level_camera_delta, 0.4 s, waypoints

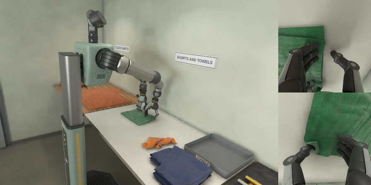R 138 695 1519, -18 98 9, -87 -20 45, 69, tips 0 -44 145, 23 43 147, 0 43 147, -23 43 147. L 64 696 1688, 1 100 1, 83 -1 56, 32, tips 0 26 145, 23 -24 147, 0 -24 147, -23 -24 147. Base. Camera 722, 1 30 95, 100 -5 0

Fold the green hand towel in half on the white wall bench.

R499502500500500501502t500499500i500500500m500500500r500500500 L494501510500500500501t500500500i500500500m500500500r500499500 B500500500
